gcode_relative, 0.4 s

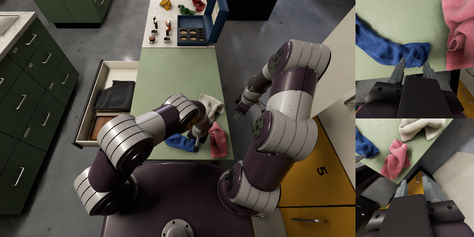R 433 -317 329, 0 0 -100, 77 -64 0, 41. L 341 -95 197, 4 8 -100, -40 -91 -9, 48. Base. Head 0 60. Camera 9 -3 1027, 50 0 -87, 0 -100 0

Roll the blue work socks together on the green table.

T2 G91 G1 X-6.7 Y-19.6 Z-34.9
